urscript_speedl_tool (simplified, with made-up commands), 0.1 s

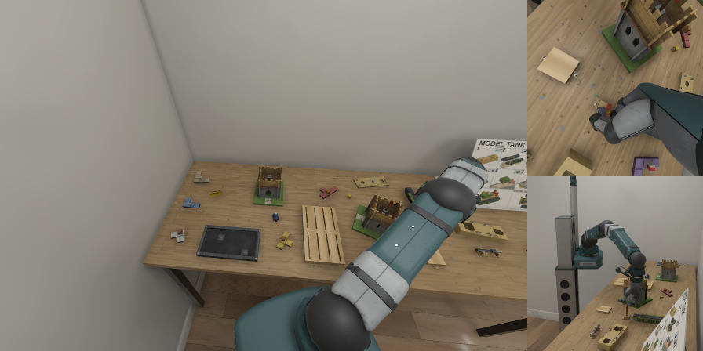R 688 689 459, 57 80 -19, -76 60 25, 0, tips 48 36 102, 19 34 105, 6 43 74. Base. Camera 1552, 0 71 70, 100 0 0

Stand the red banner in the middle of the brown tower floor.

speedl(in_tool([0.010, 0.023, 0.031, 0.00, 0.00, 0.00]), a=5)
rq_move(255)
set_thumb([0.000, 0.000, 0.000])
set_index([0.000, 0.000, 0.000])
set_middle([0.000, 0.000, 0.000])
set_base([0.000, 0.000, 0.00])
